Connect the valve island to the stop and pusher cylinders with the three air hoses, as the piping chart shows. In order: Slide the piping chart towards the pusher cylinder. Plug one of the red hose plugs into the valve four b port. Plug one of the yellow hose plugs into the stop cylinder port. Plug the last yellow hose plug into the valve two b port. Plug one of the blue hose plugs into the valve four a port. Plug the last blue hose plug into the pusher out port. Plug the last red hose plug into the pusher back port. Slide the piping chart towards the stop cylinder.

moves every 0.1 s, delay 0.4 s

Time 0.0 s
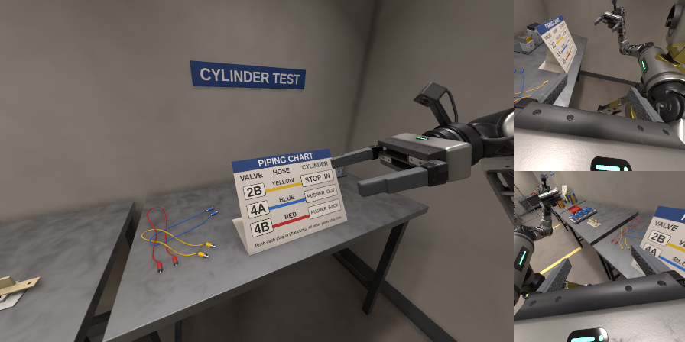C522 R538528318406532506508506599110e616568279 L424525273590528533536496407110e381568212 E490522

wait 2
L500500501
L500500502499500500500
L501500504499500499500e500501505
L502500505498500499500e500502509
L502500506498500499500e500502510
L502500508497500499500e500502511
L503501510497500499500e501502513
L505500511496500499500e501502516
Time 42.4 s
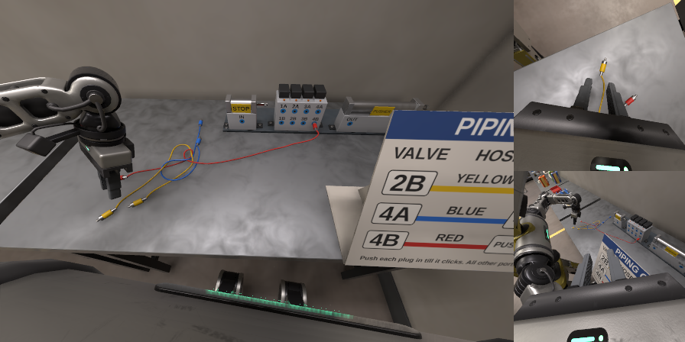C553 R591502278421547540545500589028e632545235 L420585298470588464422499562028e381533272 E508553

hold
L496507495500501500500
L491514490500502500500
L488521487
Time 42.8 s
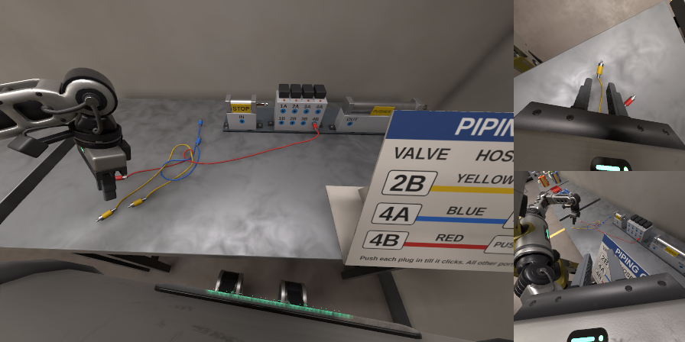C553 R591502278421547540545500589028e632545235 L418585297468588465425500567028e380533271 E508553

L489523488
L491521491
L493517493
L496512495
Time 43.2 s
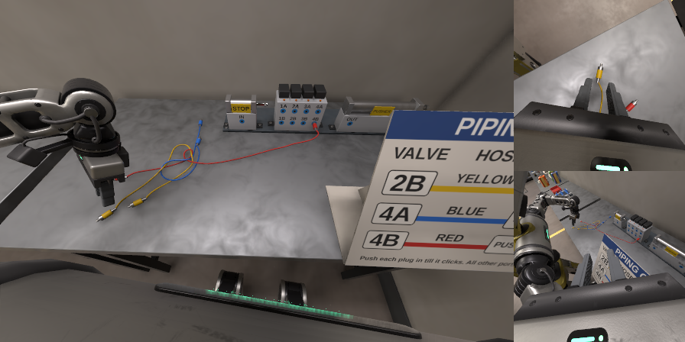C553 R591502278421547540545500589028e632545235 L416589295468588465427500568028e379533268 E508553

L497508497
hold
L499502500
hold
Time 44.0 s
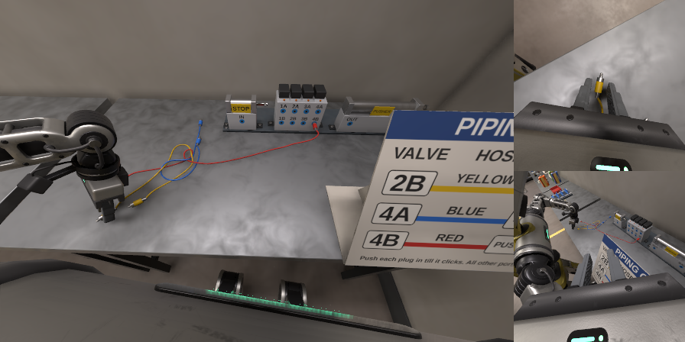C553 R591502278421547540545500589028e632545235 L412599290468588465427500568028e378533263 E508553

hold
hold
L502492500500497500500
L504484501500493500500
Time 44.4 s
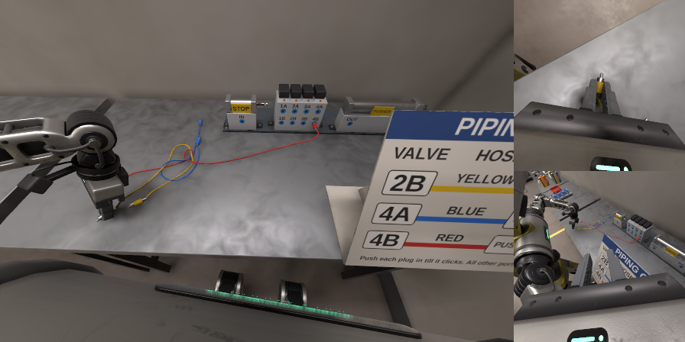C553 R591502278421547540545500589028e632545235 L412599290468588465427500568012e378533263 E508553

L507483503500488500500
L509486504499483500500
L511488505499481500500
L512488505500480500500
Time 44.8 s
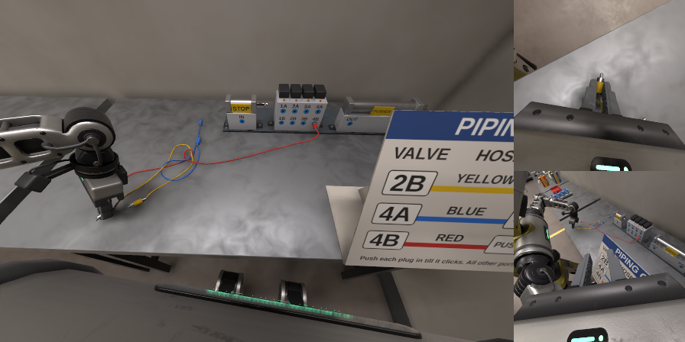C553 R591502278421547540545500589028e632545235 L412597290469588464425500566012e378533263 E508553

L513489506500480500500
L513491507500481500500
L514493508500481500500
L515494508500480500500
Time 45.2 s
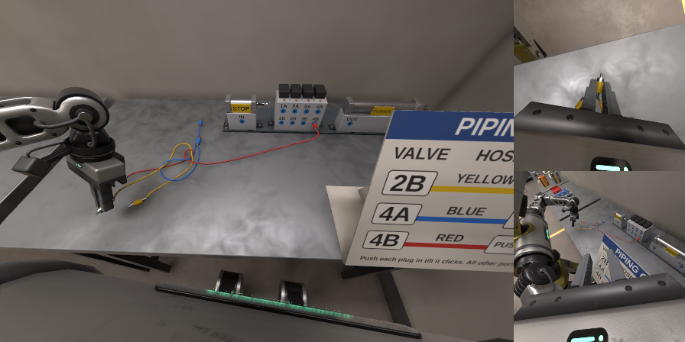C553 R591502278421547540545500589028e632545235 L416591292478588457411500545012e378532264 E508553

L516496509500480500500
L516497509501481500500
L516499509501481499500
L517500509500481499500e501498504
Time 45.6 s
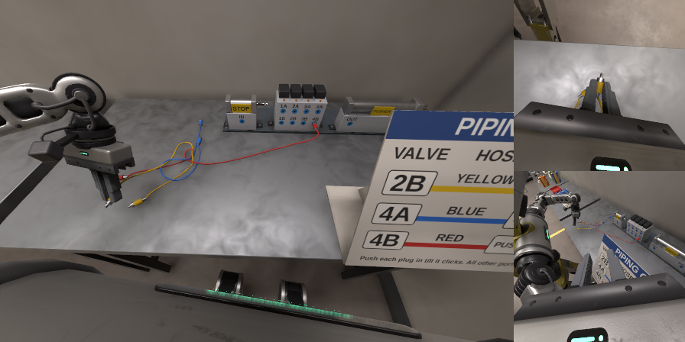C553 R591502278421547540545500589028e632545235 L421587295490588453402500521012e379533267 E508553

L516501510500480500500
L516500511500480500500
L516501510500481500500
L516501510500481500500
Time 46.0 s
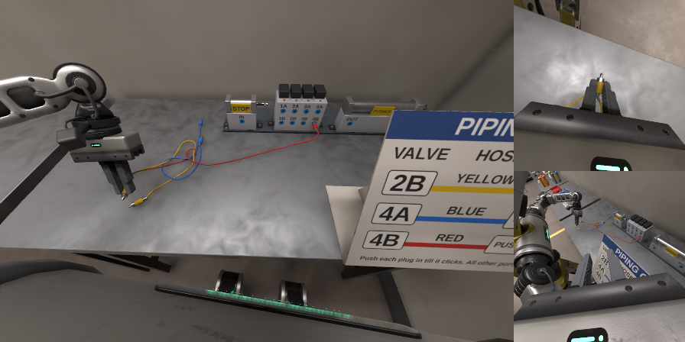C553 R591502278421547540545500589028e632545235 L429586299506588453401500488012e380533269 E508553

L516500510500480500500
L516500510500480500500
L516501511501481500500
L515501511501481499500
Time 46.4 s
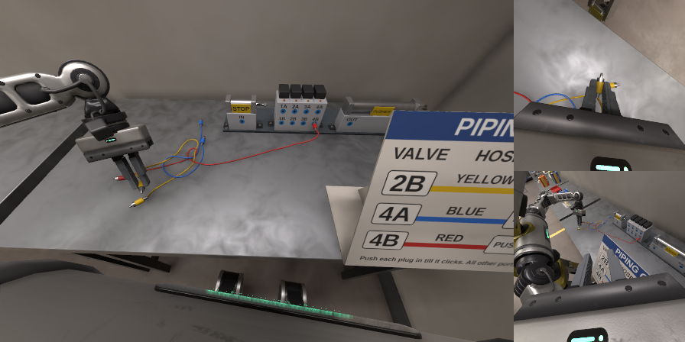C553 R591502278421547540545500589028e632545235 L436587304519588456408500460012e381533271 E508553

L515500511500481499500
L515500511500480500500
L516501511500480500500
L515501511500481500500
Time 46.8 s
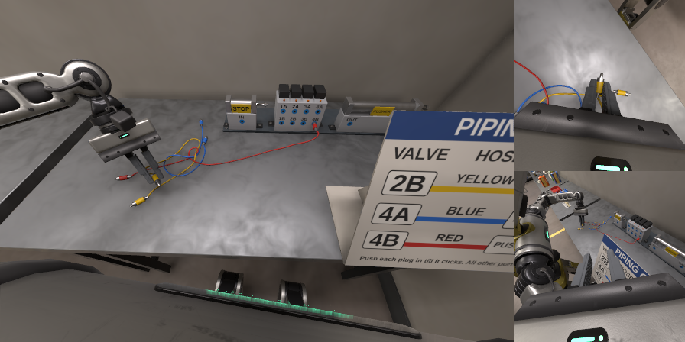C553 R591502278421547540545500589028e632545235 L442587308529588463422500438012e381534272 E508553

L515500512500481500500
L515500512501480500500
L515501511501480500500
L514501511500481500500
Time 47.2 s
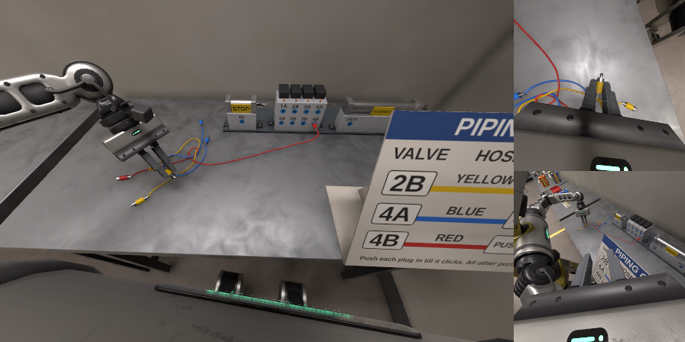C553 R591502278421547540545500589028e632545235 L449587314540588474446500416012e381534272 E508553

L514500512500481500500
L514500512500480500500
L514500512500480499500e502498504
L514500511500481499500e502497505
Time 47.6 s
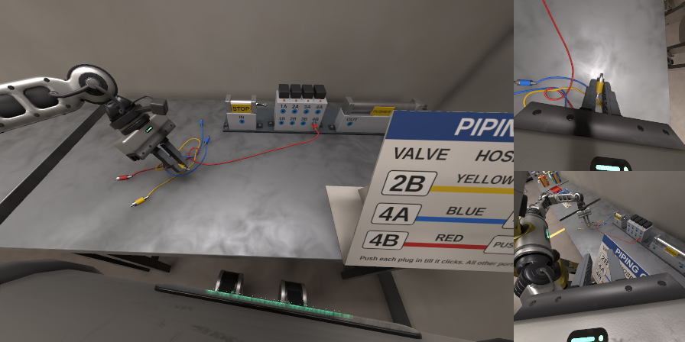C553 R591502278421547540545500589028e632545235 L456587319545588487473500404012e381535273 E508553

L514500512501481500500
L514501512500480500500
L513501511500480500500
L513501511500480500500
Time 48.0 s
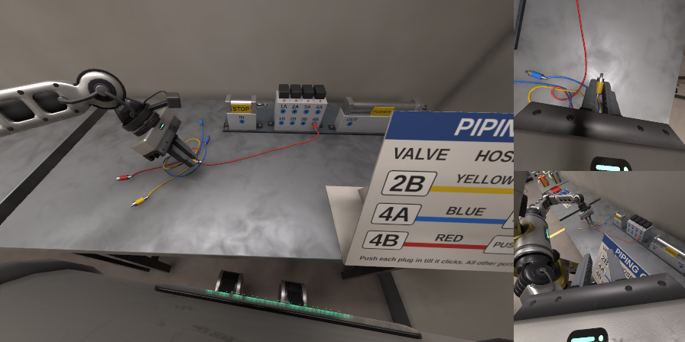C553 R591502278421547540545500589028e632545235 L462588324548588500501500400012e382535275 E508553

L513500511500480500500
L513500512500480500500
L512500512500481500500
L512501511500481500500
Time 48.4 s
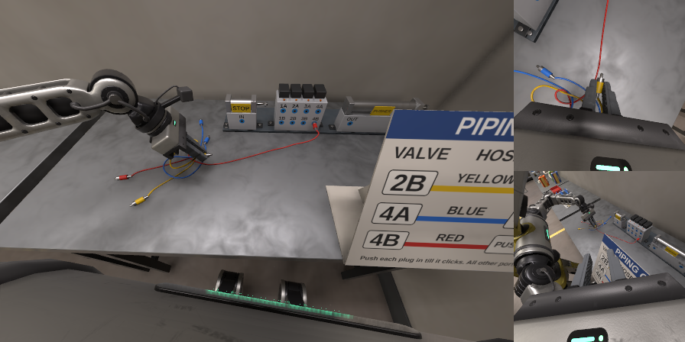C553 R591501278421547540545500589028e632545235 L467587329545588514530500405012e384535278 E508553

L513501511500480500500
L513501511500480500500
L512500511500480500500
L511500511500480500500
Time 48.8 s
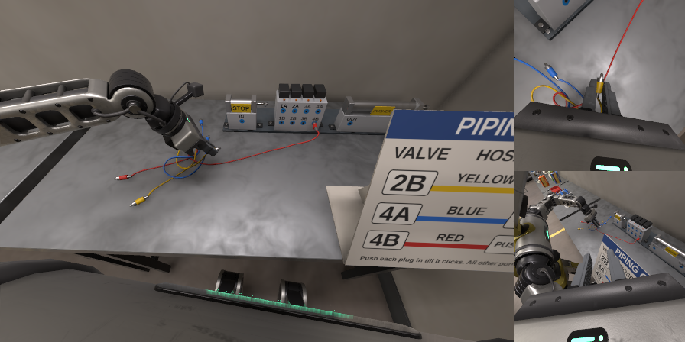C553 R591501278421547540545500589028e632545235 L473588334539588526556500417012e388536284 E508553

L512500511500480500500
L512501511500480500500
L512501511500480500500
L511500511500480500500
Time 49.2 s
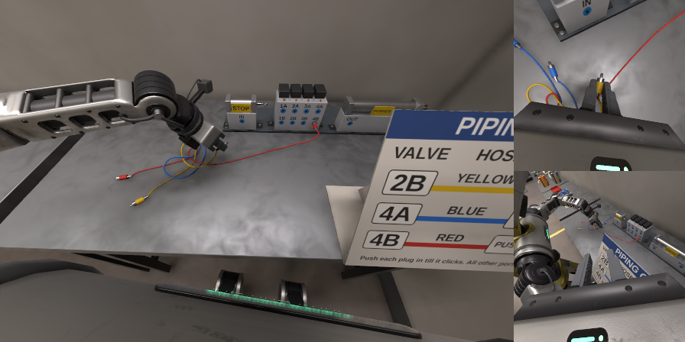C553 R591501278421547540545500589028e632545235 L478588339530588537578500437012e394539291 E508553

L510500511500481500500
L509501512500481500500e524501515
L509501512500482500500e524500514
L508501514501485500500
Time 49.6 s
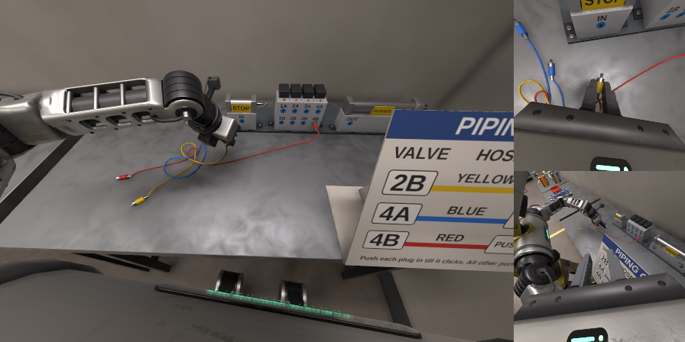C553 R591501278421547540545500589028e632545235 L483588344518588544593500462012e403542299 E508553

L507502521501489500500
L506502527500493500500
L504502523500497500500
L502501516500498500500
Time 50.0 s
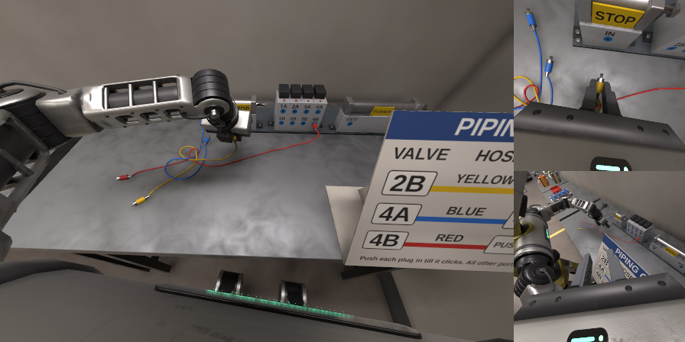C553 R591502278421547540545500589028e632545235 L487589349505588547599500489012e413543306 E508553

L500501508
L500500503
hold
L500500500
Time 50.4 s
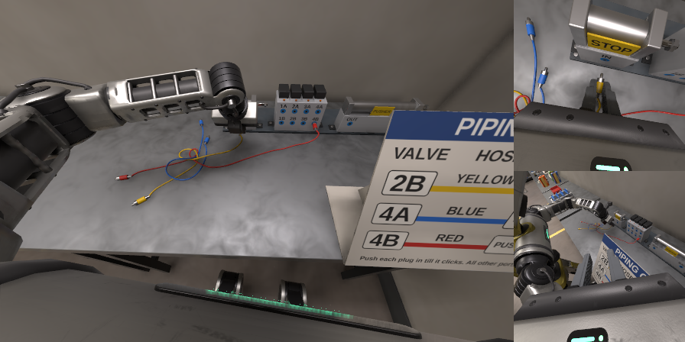C553 R591502278421547540545500589028e632545235 L489590359501588547600500498012e420543309 E508553

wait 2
L500500504
L501500508
L501500510
L501500509
L500500509
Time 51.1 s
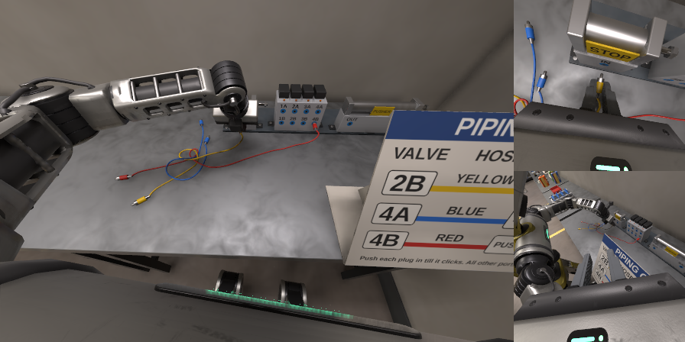C553 R591502278421547540545500589028e632545235 L489590360500588547600500499012e421544310 E508553

L500500508
L500500510
L500500511
L500500512
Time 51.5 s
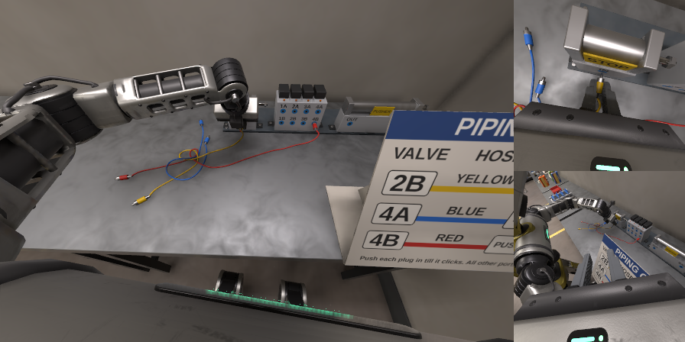C553 R591502278421547540545500589028e632545235 L489590364500588547600500499012e422543310 E508553

L500500513
L500500511
L500500510
hold
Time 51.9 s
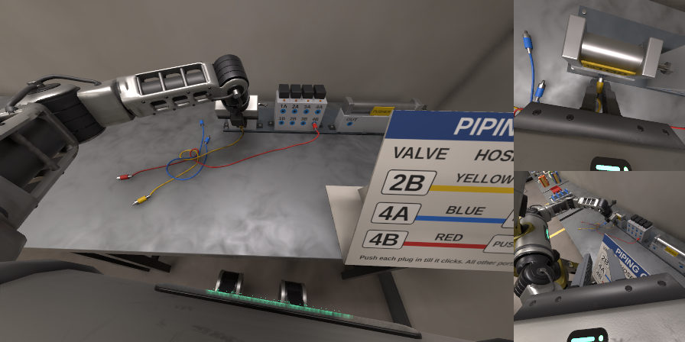C553 R591502278421547540545500589028e632545235 L489590366500589545600500499012e423543311 E508553

hold
L500500506
L500500502
L500500500
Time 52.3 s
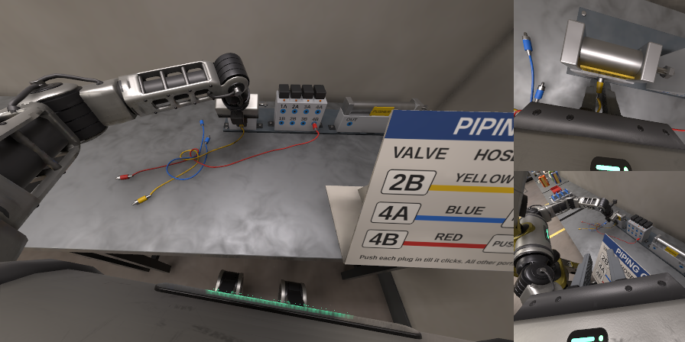C553 R591502278421547540545499589028e632545236 L489590367500589545600500499012e424543312 E508553

L500499499
hold
L500499499
hold
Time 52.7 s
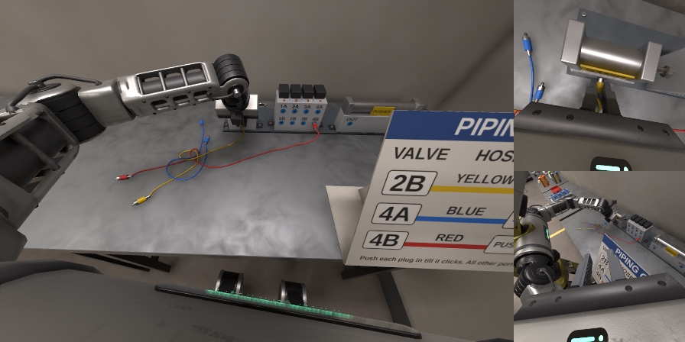C553 R591502278421547540545500589028e632545235 L489590366500589546600500499012e423543311 E508553

hold
L500499498500500500512
hold
hold
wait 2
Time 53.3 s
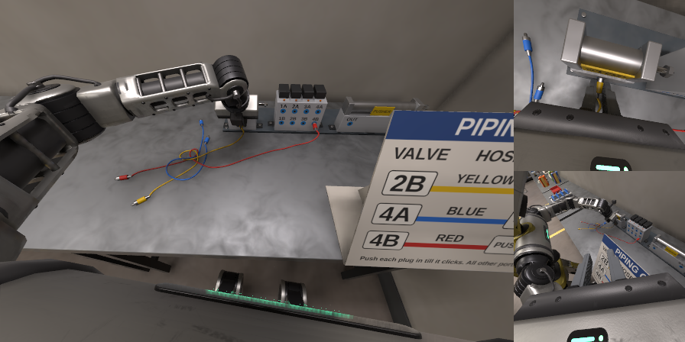C553 R591502278421547540545500589028e632545235 L489590366500588547600500499012e423543310 E508553

hold
L499490491
L498480483500501500500
L496479480501506500500
L494485482500511500504
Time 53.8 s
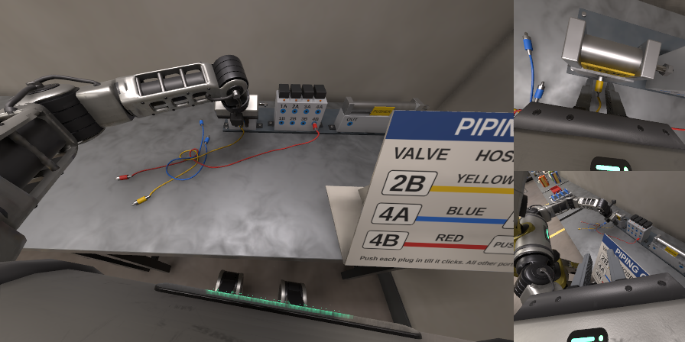C553 R591502278421547540545500589028e632545235 L489590366501588547600500499024e423543310 E508553

L493492486500516500500
L494497489500518500500
L494500491499519500500
L494500492499519500500
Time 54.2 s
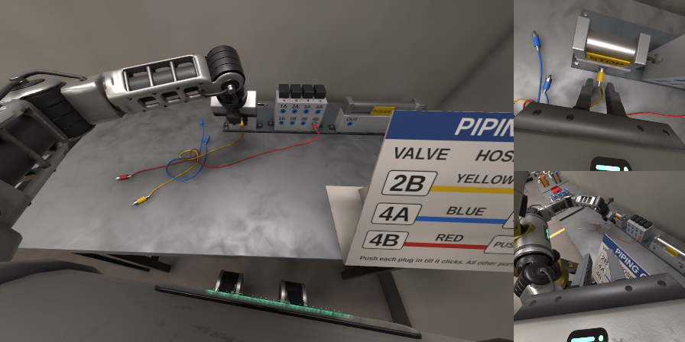C553 R591502278421547540545500589028e632545235 L488583360502588548600500495024e419541310 E508553

L493501491500519500500e480495488
L493501491500520500500
L493500491500520500500
L493501491500519500500
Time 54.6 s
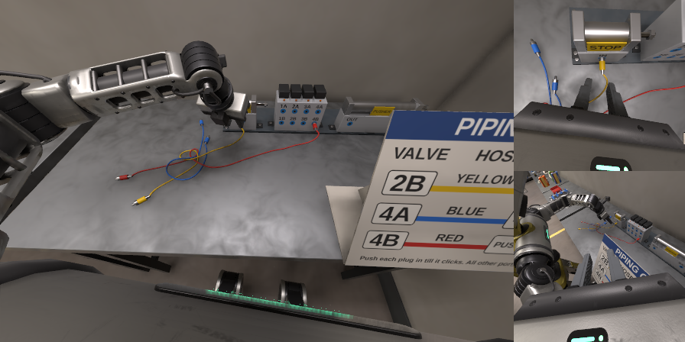C553 R591502278421547540545500589028e632545235 L486581355514588545595500470028e410540305 E508553

L493501491500519500500
L493501491500519500500
L493501491500519500500
L492501491500519500500
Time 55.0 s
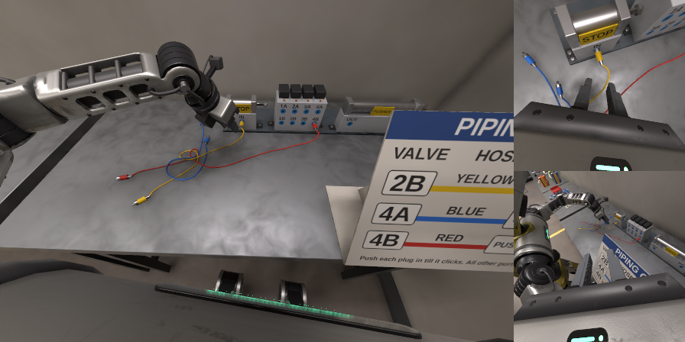C553 R591502278421547540545500589028e632545235 L483581351526588539583500444028e403538300 E508553

L492501491500519500500
L492501490499520500500
L492501490499520500500
L492501490500519500500
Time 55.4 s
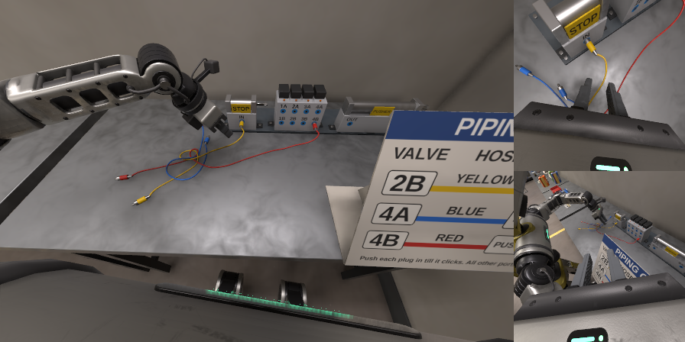C553 R591502278421547540545500589028e632545235 L480582347536588531564500423028e397538295 E508553

L491501490500519500500
L491501490500519500500
L491501491500520500500
L491501491500520500500
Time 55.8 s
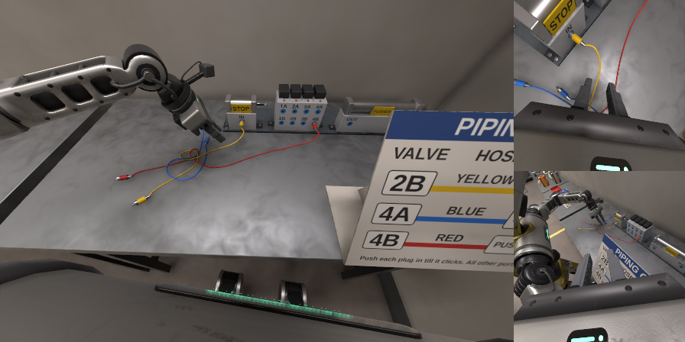C553 R591502278421547540545500589028e632545235 L476582343544588518539500408028e394538291 E508553

L491501490500519500500
L491501489500519500500
L491501490500519500500
L491501490500519500500
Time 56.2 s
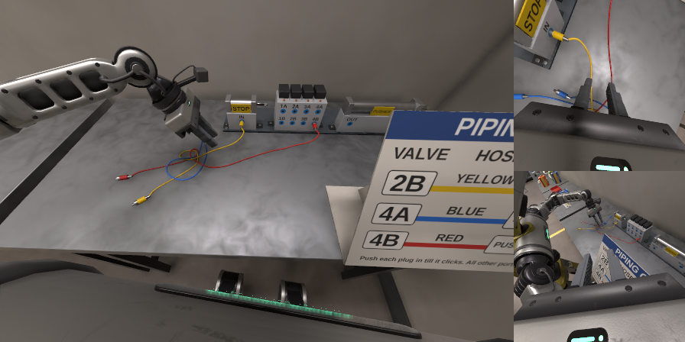C553 R591502278421547540545500589028e632545235 L473583338547588505511500401028e392538289 E508553

L491501490500520500500
L490500490500520500500
L490500490500519500500
L490501491500519501500e502497503
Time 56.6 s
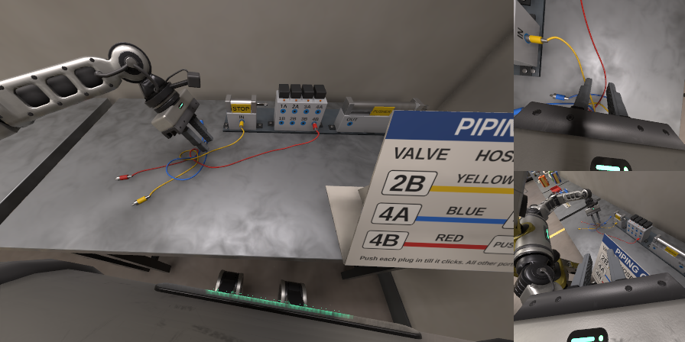C553 R591502278421547540545500589028e632545235 L469583334547588492483500401028e391539288 E508553

L490501491500519501500
L490501491500519500500
L489501490499519500500
L489501490499519500500
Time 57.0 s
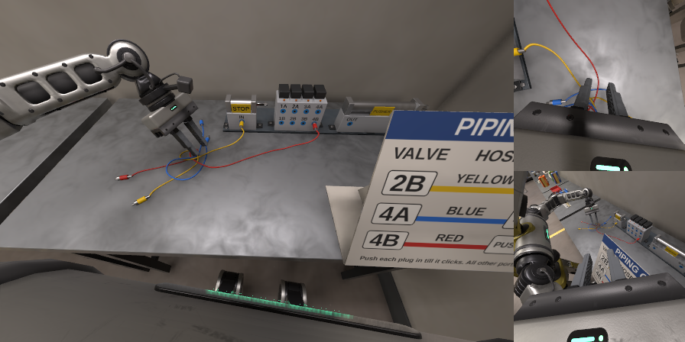C553 R591502278421547540545500589028e632545235 L465583330543588479456501410028e392539288 E508553

L489501491500519500500
L489501491500519500500
L489501491500520501500
L489501492500520501500
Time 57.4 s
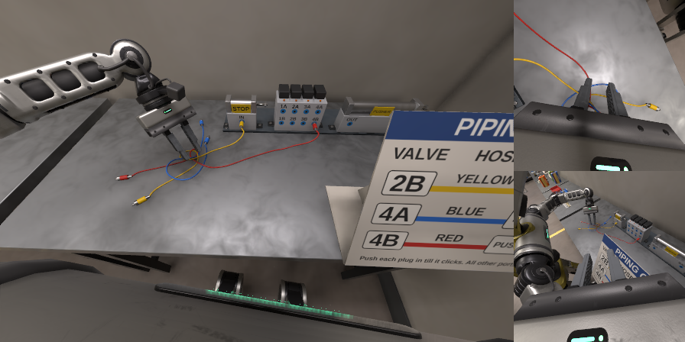C553 R591502278421547540545500589028e632545235 L460584325535588468432500427028e393539290 E508553

L489500492500519500500
L489500492500519500500
L489501491500519500500
L489501492500519500500
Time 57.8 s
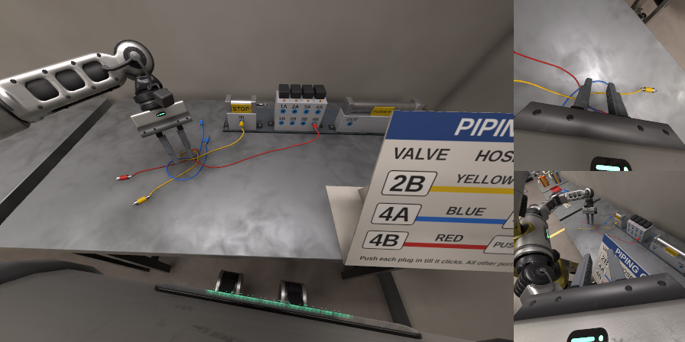C553 R591502278421547540545500589028e632545235 L455584321524588459414500449028e394539291 E508553

L488501492500519500500
L489501492500519500500e499491501
L489501492500519501500e500487502
L489500493500519501500e499486501
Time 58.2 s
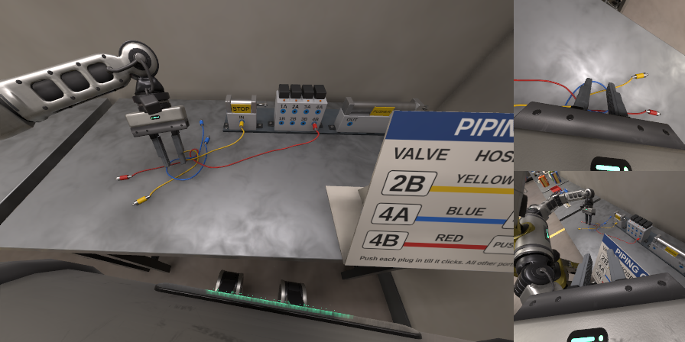C553 R591502278421547540545500589028e632545235 L451584318512588454403500476028e394539291 E508553

L488501493500519500500e499491500
L488501493500519500500e498491499
L489500493500519500500e497491498
L489500494500519500500e498495498
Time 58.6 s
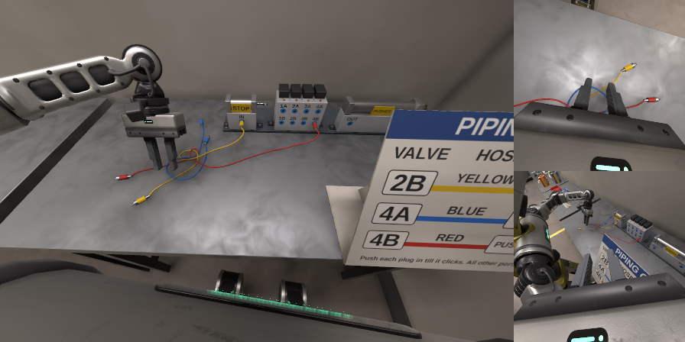C553 R591502278421547540545500589028e632545235 L446585314498588453400500504028e394536292 E508553

L489501494499519500500e498497498
L489501494499519500500e499492499
L490501494500516500500e497492497
L492500495501513500500
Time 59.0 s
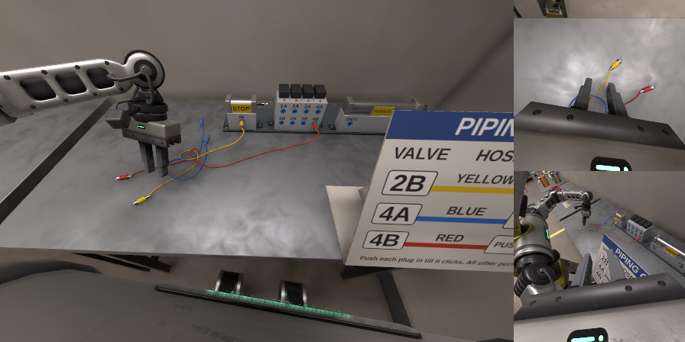C553 R591501278421547540545500589028e632545235 L441585311485588455405500533028e393531291 E508553

L495500497500510500500
L497500499500506500500
hold
hold
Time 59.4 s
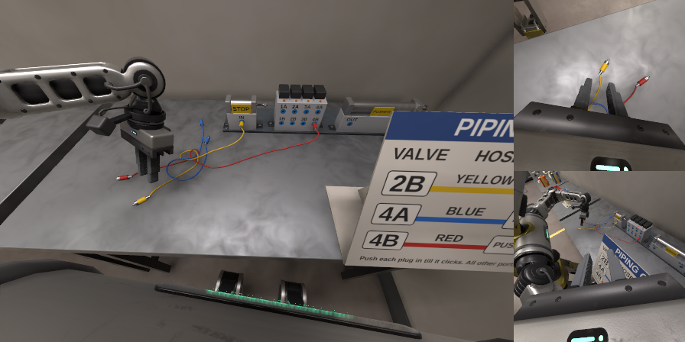C553 R591502278421547540545500589028e632545235 L437585308473588461418500557028e392529290 E508553

L500500500500500500500
hold
hold
L499502497500504500500
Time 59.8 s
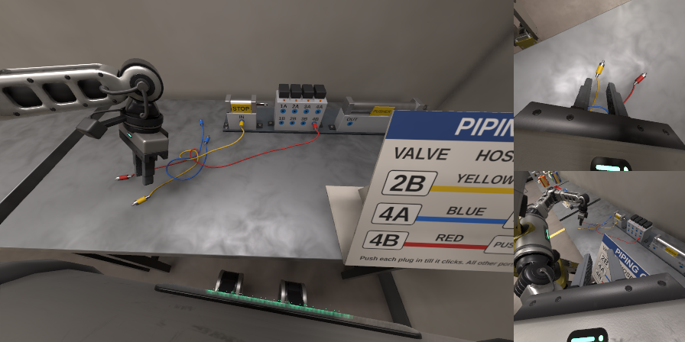C553 R591502278421547540545500589028e632545235 L435585308469588464424500565028e391529289 E508553

L498504495500508501500
L497507493500512501500
L496510492500514500500
L493516490500511500500
L490520490500506500500
L491521492500503500500
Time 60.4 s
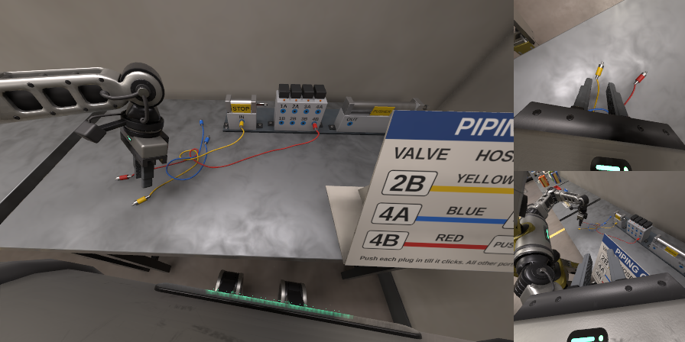C553 R591502278421547540545500589028e632545235 L435586306467588466428500569028e391529289 E508553

L492518493
L494514495
L496509497
L498505499
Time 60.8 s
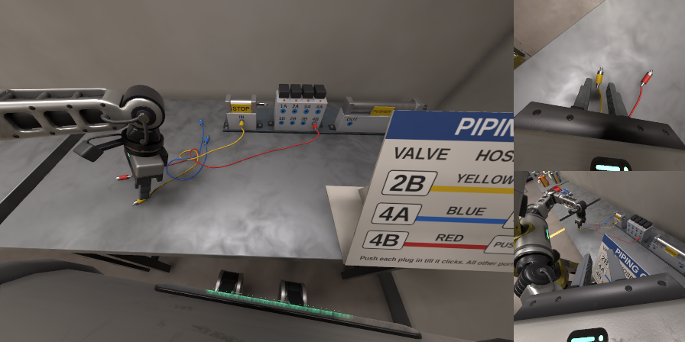C553 R591502278421547540545500589028e632545235 L431594302462588471440500580028e389531287 E508553

L499502500
hold
hold
L500500500500500500472
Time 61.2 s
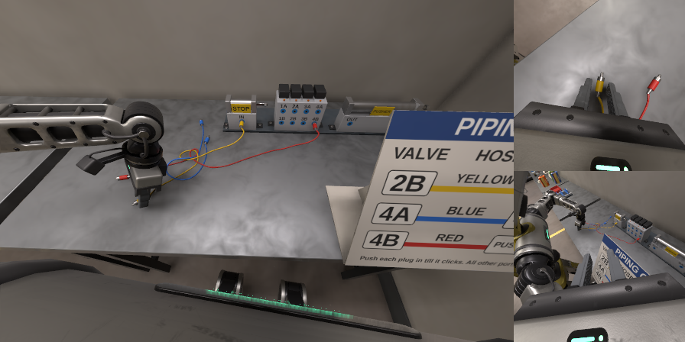C553 R591502278421547540545500589028e632545235 L429599300461588472440500580028e388533284 E508553

hold
hold
hold
hold
hold
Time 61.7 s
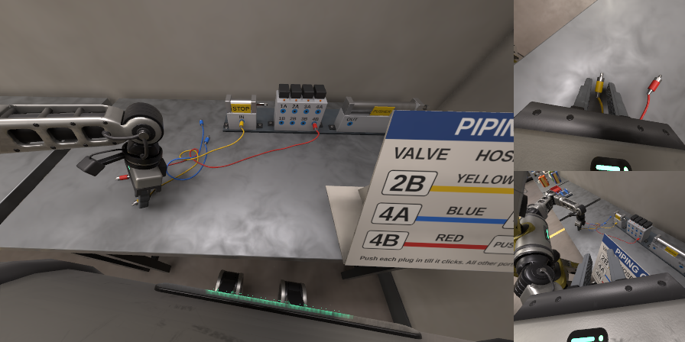C553 R591502278421547540545500589028e632545235 L429599300462588472440499580022e388534284 E508553

L502491500500497500500
L504484501500493500500
L508482502500488500500
L510485502499484500500
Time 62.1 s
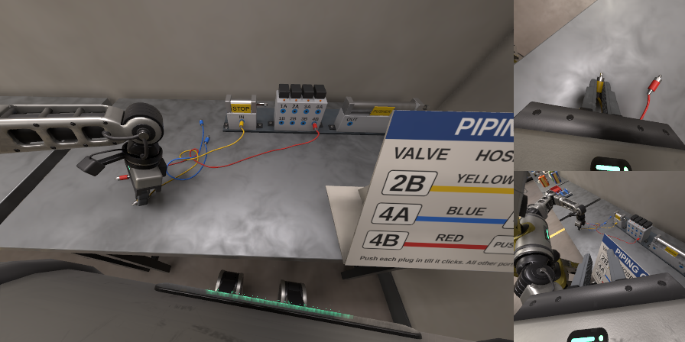C553 R591502278421547540545500589028e632545235 L429599300462588472440499580011e388534284 E508553

L513486503499482500500
L513488503500482500500
L508493502500489500500
L503498501500496500500
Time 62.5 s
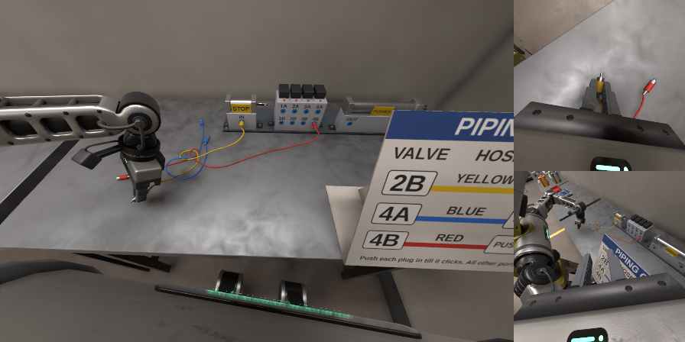C553 R591502278421547540545500589028e632545235 L431594301465588468432499574011e388532285 E508553

hold
hold
L507496501500492500500
L514493503500484500500e503494505
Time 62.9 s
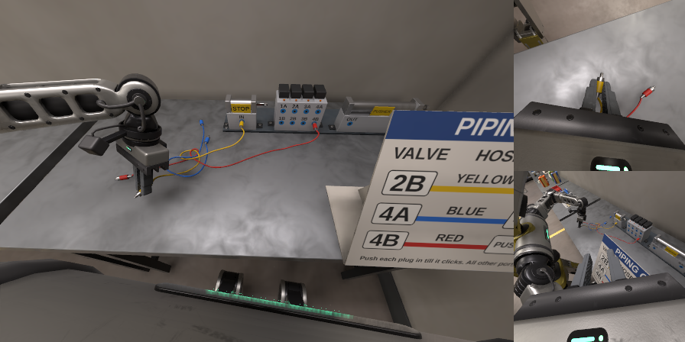C553 R591502278421547540545500589028e632545235 L435589302473588460417500556011e389531286 E508553

L517493506500481500500
L518495506500481499500
L519496506500481499500
L519498506500481500500
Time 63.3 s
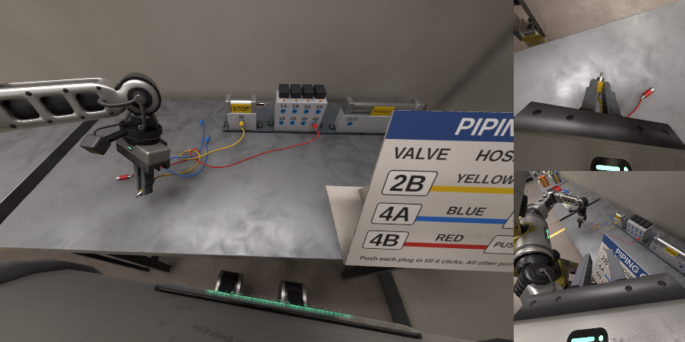C553 R591502278421547540545500589028e632545235 L437589302475588459415500552011e390531287 E508553

L519499506500481500500
L519500507501481500500
L519501507501481500500
L519501507500481500500
